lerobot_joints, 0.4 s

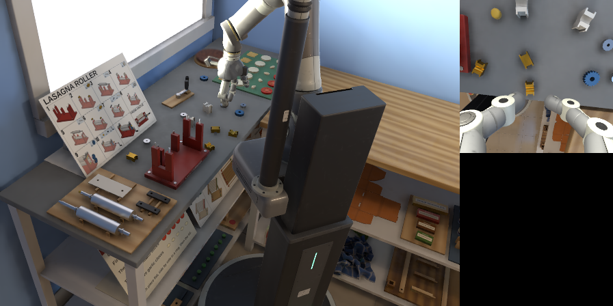R joints -1 12 6 123 -16 53 39, 482 49 1011, 0 0 -100, 71 -71 0, 25, tips 0 -28 175, 30 123 158, 0 21 176, -30 123 158. Torso joints 778. Base. Camera -822 657 1870, 71 -35 -62, -38 -92 8
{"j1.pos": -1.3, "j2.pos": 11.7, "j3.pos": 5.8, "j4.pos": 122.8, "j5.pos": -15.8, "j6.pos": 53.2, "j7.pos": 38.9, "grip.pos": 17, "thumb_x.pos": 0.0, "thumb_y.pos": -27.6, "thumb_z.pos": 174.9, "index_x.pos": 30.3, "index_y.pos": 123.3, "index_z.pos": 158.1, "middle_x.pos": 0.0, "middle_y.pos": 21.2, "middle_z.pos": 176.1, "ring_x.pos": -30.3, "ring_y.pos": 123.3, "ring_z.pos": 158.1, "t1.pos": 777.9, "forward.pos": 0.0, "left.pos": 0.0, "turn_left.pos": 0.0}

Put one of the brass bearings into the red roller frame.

{"j1.pos": 0.6, "j2.pos": 15.8, "j3.pos": 5.4, "j4.pos": 132.2, "j5.pos": -12.4, "j6.pos": 37.4, "j7.pos": 37.0, "grip.pos": 22, "thumb_x.pos": 0.0, "thumb_y.pos": -29.6, "thumb_z.pos": 175.9, "index_x.pos": 30.3, "index_y.pos": 123.7, "index_z.pos": 157.8, "middle_x.pos": 0.0, "middle_y.pos": 27.2, "middle_z.pos": 178.1, "ring_x.pos": -30.3, "ring_y.pos": 123.7, "ring_z.pos": 157.8, "t1.pos": 778.0, "forward.pos": 0.0, "left.pos": 0.0, "turn_left.pos": 0.0}
